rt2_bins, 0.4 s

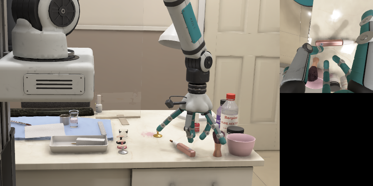R 502 363 59, 0 0 -100, 61 79 0, 38, tips 0 -27 147, 113 -36 129, 16 22 146, -16 22 146, -113 -36 129. Camera 158 -1004 504, 11 97 -21, 99 -11 3

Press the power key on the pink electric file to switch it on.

0 128 128 141 128 128 128 178 128 122 128 128 128 128 131 132 128 125 132 128 128 128 128
